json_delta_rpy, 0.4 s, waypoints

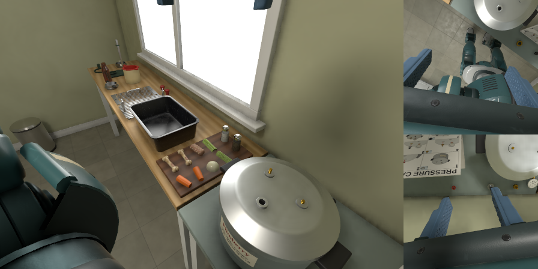R 434 -158 1301, 0 0 -100, 15 99 0, 59. L 302 181 1419, 0 0 -100, 0 -100 0, 110. Base. Head 35 38. Camera 100 49 1421, 65 45 -61, 57 -82 0

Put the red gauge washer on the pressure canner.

{"right": {"position": {"x": 29.0, "y": -38.2, "z": -90.0}, "rotation": {"roll": 0.0, "pitch": 0.0, "yaw": -7.5}, "grip": 0.40}, "left": {"position": {"x": 0.0, "y": -0.2, "z": -0.3}}, "base": {"forward": 0.0, "left": -0.1, "turn_left": 0.0}}
